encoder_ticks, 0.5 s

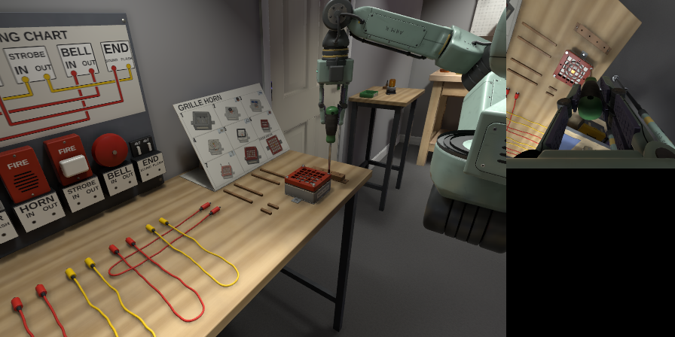R joints 78 115 -62 104 -57 108 81, 605 -129 231, -1 0 -100, -70 -72 0, 31. Torso joints 614. Base. Camera 130 483 449, 73 -52 -44, -60 -80 -6
2941,3351,1341,3232,1395,3281,2973,31,614,0,0,2048

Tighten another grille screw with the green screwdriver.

2929,3341,1355,3223,1387,3301,2979,22,615,0,0,2048
